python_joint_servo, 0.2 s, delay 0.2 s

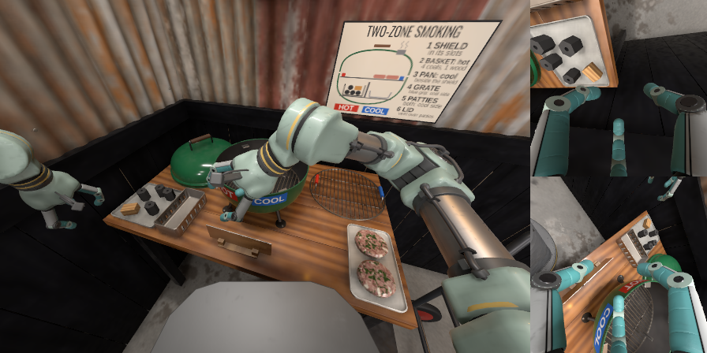R joints 87 20 -64 126 108 -92 125, 389 88 269, 18 63 -75, 96 6 28, 68, tips 0 -49 147, 33 19 147, -33 19 147. L joints -17 121 -3 110 109 -61 52, 437 529 169, 27 21 -94, -96 -6 -28, 67, tips 0 49 147, 33 -19 147, -33 -19 147. Torso joints 260. Base. Head 0 40. Camera 111 1 563, 76 0 -65, 0 -100 0
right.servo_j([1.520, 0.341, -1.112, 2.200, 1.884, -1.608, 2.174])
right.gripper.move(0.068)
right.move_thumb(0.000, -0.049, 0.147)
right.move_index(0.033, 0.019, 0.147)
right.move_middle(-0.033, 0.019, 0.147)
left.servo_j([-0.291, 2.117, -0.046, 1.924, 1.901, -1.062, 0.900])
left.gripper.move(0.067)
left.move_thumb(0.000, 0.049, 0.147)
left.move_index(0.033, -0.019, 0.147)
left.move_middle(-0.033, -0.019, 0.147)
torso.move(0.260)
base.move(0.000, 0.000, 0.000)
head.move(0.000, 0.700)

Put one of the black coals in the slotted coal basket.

right.servo_j([1.704, 0.162, -1.234, 2.030, 2.166, -1.729, 2.063])
right.gripper.move(0.040)
right.move_thumb(0.000, -0.029, 0.147)
right.move_index(0.023, 0.013, 0.147)
right.move_middle(-0.023, 0.013, 0.147)
left.servo_j([-0.290, 2.033, 0.037, 1.928, 1.884, -1.190, 0.140])
left.gripper.move(0.045)
left.move_thumb(0.000, 0.033, 0.146)
left.move_index(0.024, -0.014, 0.145)
left.move_middle(-0.024, -0.014, 0.145)
torso.move(0.261)
